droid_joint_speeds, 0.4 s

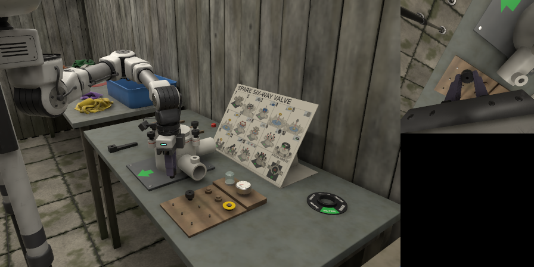R joints -31 96 96 136 90 81 -55, 506 -201 873, 0 -1 -100, 77 64 0, 26. Torso joints 637. Base. Camera 50 -892 1310, 60 72 -37, 76 -65 -3

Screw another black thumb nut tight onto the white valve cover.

[-0.53, 0.23, -0.42, -0.12, -0.48, 0.16, -0.61, 0.85, 0.000, 0.000, 0.000, 0.000]
